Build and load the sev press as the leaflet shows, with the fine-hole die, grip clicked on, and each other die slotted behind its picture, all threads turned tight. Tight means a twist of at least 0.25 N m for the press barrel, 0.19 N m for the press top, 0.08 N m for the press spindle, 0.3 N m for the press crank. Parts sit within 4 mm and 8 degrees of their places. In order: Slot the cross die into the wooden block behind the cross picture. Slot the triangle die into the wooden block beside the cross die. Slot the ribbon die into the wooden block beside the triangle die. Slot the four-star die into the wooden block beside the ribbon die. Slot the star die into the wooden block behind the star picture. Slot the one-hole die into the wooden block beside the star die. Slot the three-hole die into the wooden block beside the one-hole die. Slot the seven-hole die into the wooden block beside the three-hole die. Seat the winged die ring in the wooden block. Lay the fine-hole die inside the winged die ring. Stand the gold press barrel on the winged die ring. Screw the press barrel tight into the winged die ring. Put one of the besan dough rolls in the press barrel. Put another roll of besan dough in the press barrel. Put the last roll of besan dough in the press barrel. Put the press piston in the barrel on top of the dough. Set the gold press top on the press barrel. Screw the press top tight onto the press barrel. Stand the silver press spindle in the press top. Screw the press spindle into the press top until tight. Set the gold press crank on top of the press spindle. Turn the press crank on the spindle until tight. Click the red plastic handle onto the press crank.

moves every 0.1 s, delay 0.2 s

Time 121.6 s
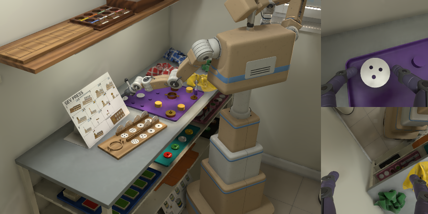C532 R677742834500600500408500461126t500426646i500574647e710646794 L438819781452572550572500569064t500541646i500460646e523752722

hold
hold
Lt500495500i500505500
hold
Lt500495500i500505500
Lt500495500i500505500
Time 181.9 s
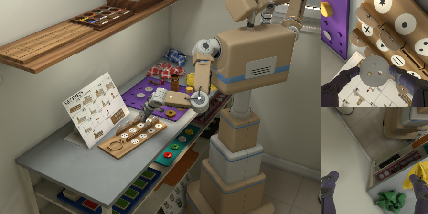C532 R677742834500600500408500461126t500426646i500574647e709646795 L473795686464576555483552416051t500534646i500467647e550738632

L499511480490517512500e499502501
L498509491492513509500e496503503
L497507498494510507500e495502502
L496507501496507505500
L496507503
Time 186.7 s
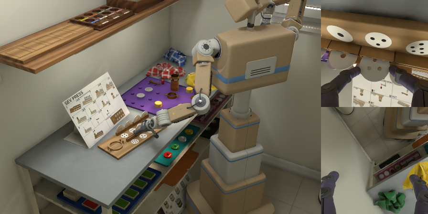C532 R677742834500600500408500461126t500426646i500574647e709646795 L469808677453560565434526429052t500535646i500467647e551743637

Lt500504500i500495500
hold
hold
hold
hold
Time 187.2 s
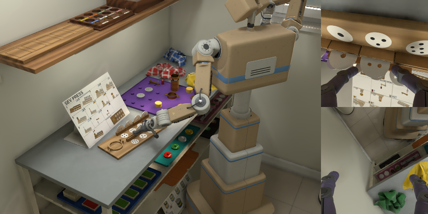C532 R677742834500600500408500461126t500426646i500574647e709646795 L469808677453560565434526429061t500539646i500461647e551743637

hold
L501485500t500501500i500499500
L501472502502499498500
L502470515508492490500t500501500
L503474530514485481500i500499500
L503481545516483478500
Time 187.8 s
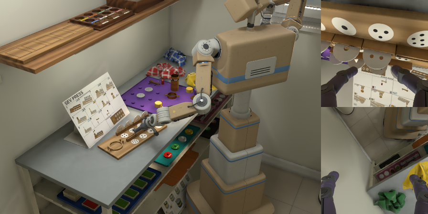C532 R677742834500600500408500461126t500426646i500574647e709646795 L469800680454560565440533427063t500540646i500461647e553742636

L503488555515483478500e497523524
L504492559513485479500e493524528
L504493561511486480500
L504495561510486480500
L504496561510486480500
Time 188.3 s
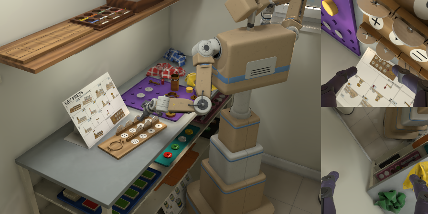C532 R677742834500600500408500461126t500426646i500574647e709646795 L471793709458561567483567428063t500540646i500460647e552753648

L504496560510486480500
L505497561509485480500e483517542
L505499561508485480500e484516546
L505500560508485480500e485512548
L505501561507485480500e487509551
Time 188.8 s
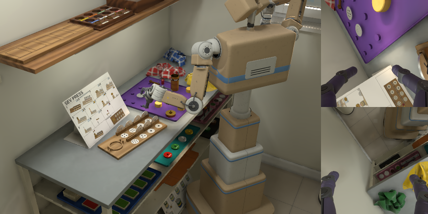C532 R677742834500600500408500461126t500426646i500574647e709646795 L473793739463564567524576440063t500540646i500460647e543762668

L505501559507485480500e491506554
L505503560506484479500
L505505559505483478500
L506506560505482477500
L506508558505481477500
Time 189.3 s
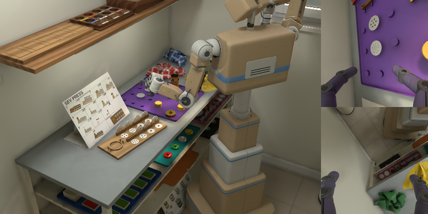C532 R677742834500600500408500461126t500426646i500574647e709646795 L476795775471570565571562465063t500540646i500460647e539765697

L506510558505478476500
L505513555504476474500
L504516546503474472500
L503517536501474473500
L502518519500480480500
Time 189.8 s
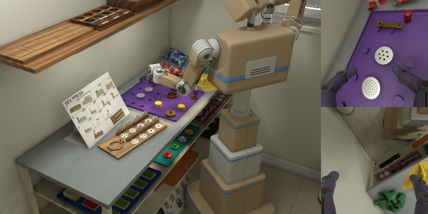C532 R677742834500600500408500461126t500426646i500574647e709646794 L479802806482578560598520504063t500540646i500460647e536757722

L501517506500488488500
L500510499500494495500
hold
L500500498
hold
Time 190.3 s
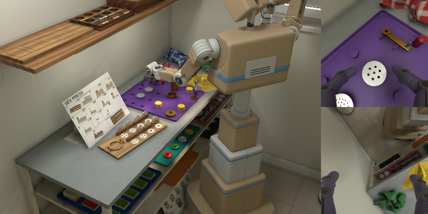C532 R677742834500600500408500461126t500426646i500574647e710646794 L480809812487581557597499524063t500540646i500460647e534752729

L500500498
L499504498501500501500
L499510498
L500514498
L500515498
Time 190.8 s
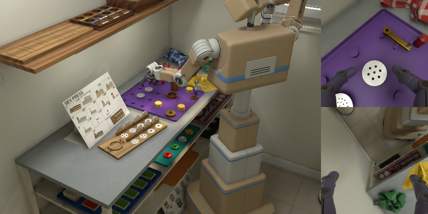C532 R677742834500600500408500461126t500426646i500574647e710646794 L480812812486581557597500524063t500540646i500460647e534752729

L500513498
L500510498
L501505498
hold
hold
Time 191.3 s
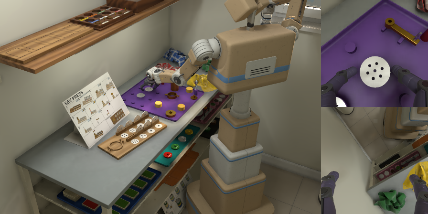C532 R677742834500600500408500461126t500426646i500574647e710646794 L479819811486581557597500524063t500540646i500460647e531751729

hold
L500498499
L500497499
hold
hold
L501498499
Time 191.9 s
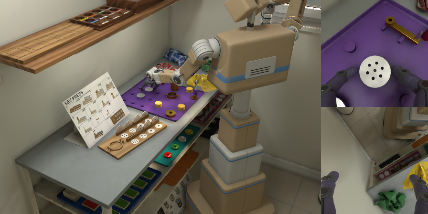C532 R677742834500600500408500461126t500426646i500574647e710646794 L480818811486581557597500524064t500540646i500460647e531751729

hold
Lt500495500i500505500
hold
Lt500495500i500505500
Lt500495500i500505500
Lt500499500i500505500
Lt500498499i500505499
Lt500493499i500511498
Lt500488498i500516497
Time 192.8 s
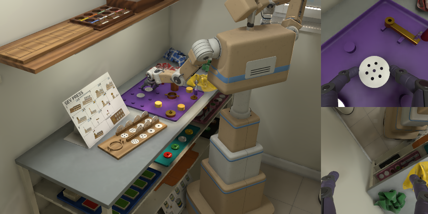C532 R677742834500600500408500461126t500426646i500574647e710646794 L480818812486581557597500524051t500534646i500466646e532751729

Lt500488498i500516497
Lt500487497i500517496
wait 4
L500498498
hold
L500498498
hold
hold
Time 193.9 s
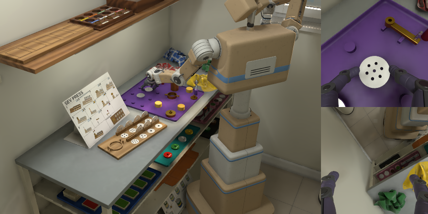C532 R677742834500600500408500461126t500426646i500574647e710646794 L479818811486581557597500524051t500534646i500466646e532752729

L500494498
L500490498
L501487499
L501486499
L501488499
L501491499
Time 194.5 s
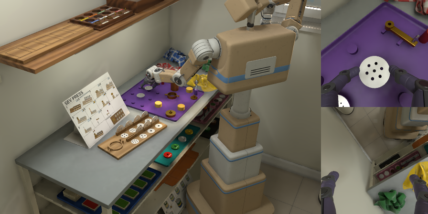C532 R677742834500600500408500461126t500426646i500574647e710646794 L479814811485581557597500524051t500534646i500466646e533752729

L500494499
hold
hold
hold
L500497489499505507500
L499494478498511513500
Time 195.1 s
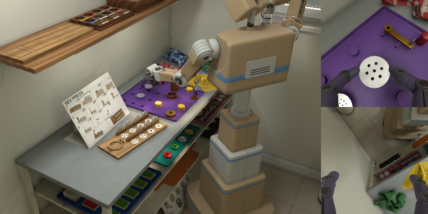C532 R677742834500600500408500461126t500426646i500574647e710646794 L479812811486581557597500524051t500534646i500466646e534753729

L498492470497515516500
L497489465496518519500
L497487462496520521500
L497485460495520521500
L496483458494519521500e499509463
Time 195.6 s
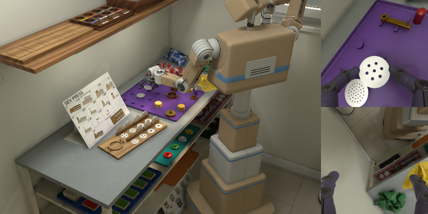C532 R677742834500600500408500461126t500426646i500574647e710646794 L478807796476578558595532495051t500534646i500466646e538761713

L496482457494519520500e497506463
L495483457494518518500
L495483457493516517500
L495484456493516517500
L494486456493515516500
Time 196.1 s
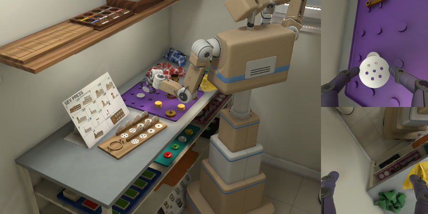C532 R677742834500600500408500461126t500426646i500574647e709646795 L476798773468575558570560462051t500534646i500466646e538765694

L494487456494514514500
L494488455494513513500
L494489455493512513500
L494490454493512513500
L494492455494512511500
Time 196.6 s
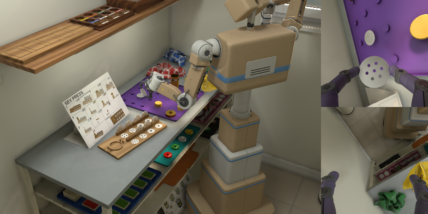C532 R677742834500600500408500461126t500426646i500574647e709646795 L472792750462572558539569440051t500534646i500466646e536762674

L494493455494511511500
L494495454493511511500
L494496454493510510500
L495497455494510510500e510488475
L495498455494510509500e512489478
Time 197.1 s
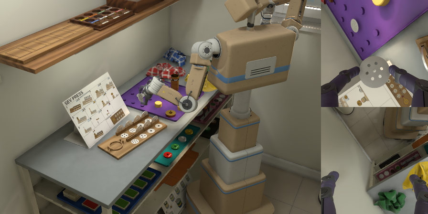C532 R677742834500600500408500461126t500426646i500574647e709646795 L469790728459571558513567427051t500534646i500466646e539755655

L495499454494509509500
L495500454494509509500
L495502454494509508500
L496503455493509508500
L496504455493509508500
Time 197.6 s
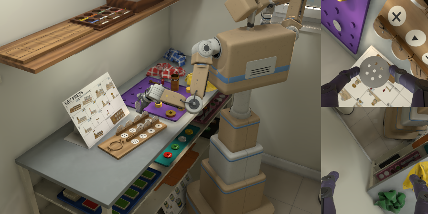C532 R677742834500600500408500461126t500426646i500574647e709646795 L466790701458570557486557419051t500534646i500466646e544748643

L497505455493509508500
L497506454493510507500
L497508455493510507500
L496509457492511507500
L497511460491511506500
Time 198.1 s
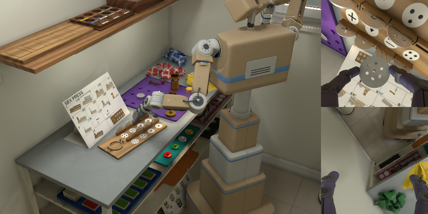C532 R677742834500600500408500461126t500426646i500574647e709646795 L464793680458571556466545418051t500534646i500466646e545739634

L497512470492511505500
L496513479492510504500
L495512489493508503500
L495511495495506501500
L495509500497504500500
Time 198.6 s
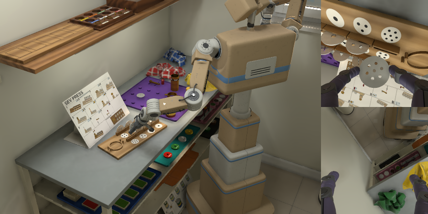C532 R677742834500600500408500461126t500426646i500574647e709646795 L461801663463575554445529422051t500534646i500466646e538732631

L496506503
L498503502
hold
hold
hold
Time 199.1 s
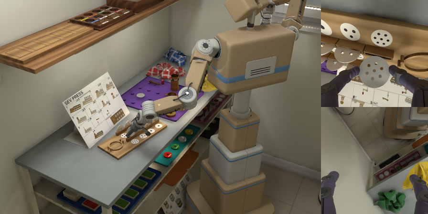C532 R676742834500600500408500461126t500426646i500574647e709646795 L459804664465577553442527423051t500534646i500466646e534732632

hold
hold
L502499501
hold
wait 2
L499500500
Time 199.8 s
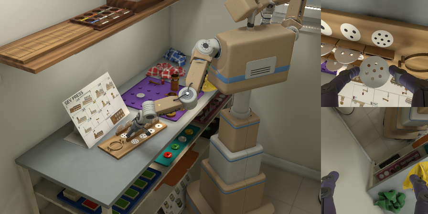C532 R677742834500600500408500461126t500426646i500574647e709646795 L459804664464577553442527423051t500534646i500466646e534732632

L496501502
L496501502
L497501502
hold
hold
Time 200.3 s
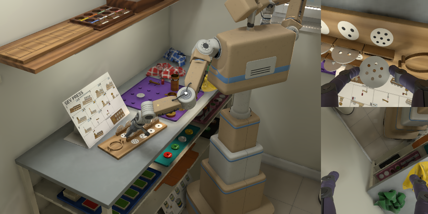C532 R676742834500600500408500461126t500426646i500574647e709646795 L457806665465577553442527423051t500534646i500466646e532732633

hold
L501499501500501501500
L500500502
L499501502
L498501501
L500501500502500502500
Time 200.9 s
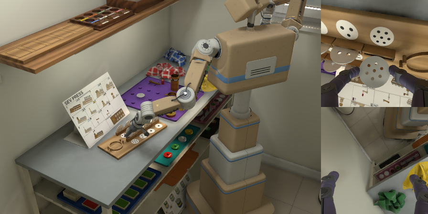C532 R677742834500600500408500461126t500426646i500574647e709646795 L457807666464577554441526423051t500534646i500466646e531733634

L503501498503500504500
L505501496505500507500
L504500496507500509500
L505501497508501510500
L504501497508501509500
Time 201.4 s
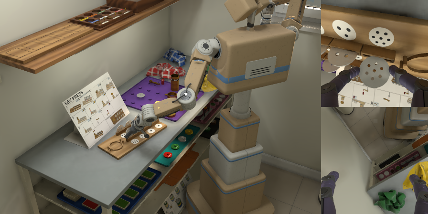C532 R677742834500600500408500461126t500426646i500574647e709646795 L457808665458569559439526425051t500534646i500466646e534735634

L504501497506500506500
L502500498503500504500
hold
hold
L501499500t500491499i500513498
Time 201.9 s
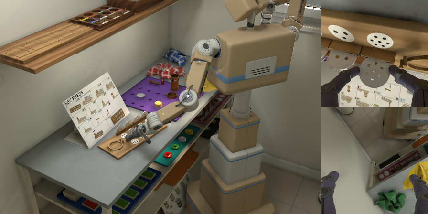C532 R677742834500600500408500461126t500426646i500574647e709646795 L458808665452559565435526428051t500534646i500466646e536737635

Lt500497500i500505500
Lt500501500i500499500
Lt500503500i500497500
Lt500504500i500496500
hold
hold
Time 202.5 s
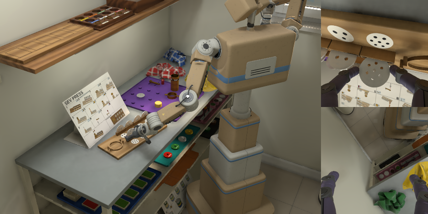C532 R677742834500600500408500461126t500426646i500574647e709646795 L458808665452559565435526428057t500537646i500463647e536737635

Lt500501500
hold
hold
hold
L501485499t500507500i500493500e507500497
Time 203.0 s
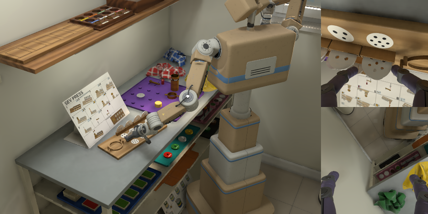C532 R677742834500600500408500461126t500426646i500574647e709646795 L458808665452559565435526428061t500539646i500462647e536737635

L502472502501499498500
L505467512505495489500
L509470526510491479500
L514476541511489475500
L517483551509489476500
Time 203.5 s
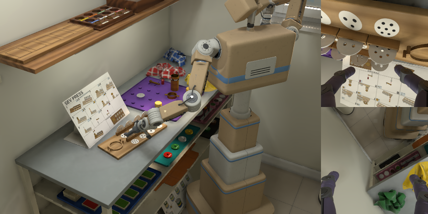C532 R677742834500600500408500461126t500426646i500574647e709646795 L459798668455561565443537426074t500546646i500455647e540737633

L520487555508488478500e506512509
L522489557508488479500e504512510
L523493556507487480500e501513512
L523495555506487481500e498510510
L525497556506486481500
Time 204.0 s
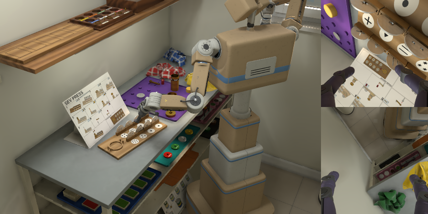C532 R677742834500600500408500461126t500426646i500574647e709646795 L469791696468568566482564425074t500546646i500455647e543744639

L526499555506485481500
L526500554505484482500e490513518
L527501553504484482500e487511518
L529502554505482481500e487515526
L528503552505481482500e490519534
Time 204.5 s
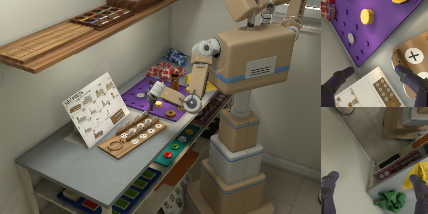C532 R677742834500600500408500461126t500426646i500574647e709646795 L483791726473573563526569432074t500546646i500455647e539751648

L529505551504481482500e493521540
L531505552504479481500e497521547
L531506551504477481500e505520551
L531507550504476481500e516519554
L532507552505473480500e527516551
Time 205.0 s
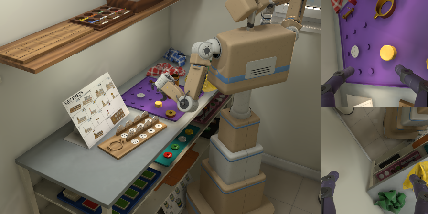C532 R677742834500600500408500461126t500426646i500574647e709646795 L498794755476577560569557455074t500546646i500455647e538762670

L531506551505470480500e510506532
L531508547505467479500e481497518
L529512541505463478500e467493520
L521514529505462479500e470492524
L513514519505464482500e480494525
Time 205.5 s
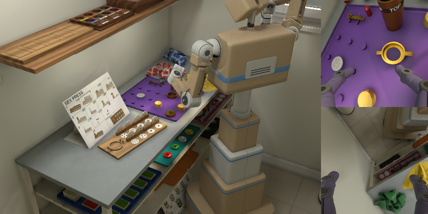C532 R677742834500600500408500461126t500426646i500574647e709646795 L516799782476582552597525506074t500546646i500455647e538765689

L506515510505473488500e490497516
L502515503503485494500e497499507
L500509499502494497500e500499502
L500502498501498499500e500499501
Le501500501
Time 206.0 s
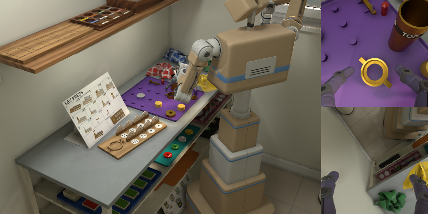C532 R677742834500600500408500461126t500426646i500574647e709646795 L521807790472585545585500552074t500546646i500455647e532763696

hold
hold
L500499499
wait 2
L499499498
hold
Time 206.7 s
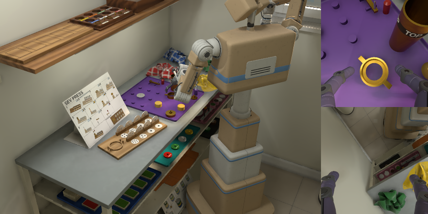C532 R677742834500600500408500461126t500426646i500574647e709646795 L521807790472585545585500553074t500546646i500455647e532763696

hold
L500499499
hold
L500502499
L499508499
L499513499500501500500
L500516499
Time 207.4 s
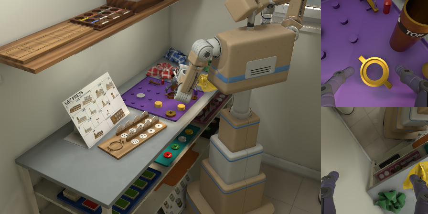C532 R677742834500600500408500461126t500426646i500574647e709646795 L521809790472585545585500553074t500546646i500455647e532763695

L500515498
L500513498
L499508498
L499503499
L500500499
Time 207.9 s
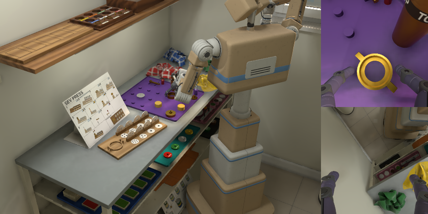C532 R677742834500600500408500461126t500426646i500574647e709646795 L520817790473585545586500552074t500546646i500455647e533763695

hold
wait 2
Lt500495500i500505500
L500498499
Lt500495500i500505500
Lt500495500i500505500
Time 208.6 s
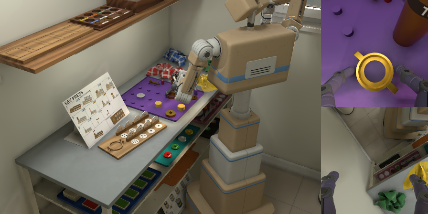C532 R677742834500600500408500461126t500426646i500574647e709646795 L520817790473585545586500552068t500542646i500458647e533763695

Lt500495500i500505500
Lt500499500i500501500
Lt500494499i500510498
Lt500487498i500519497
Lt500483497i500524495
hold
Lt500482497i500525495
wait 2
L500484499
L498471497500499500500
L485468487496493499500
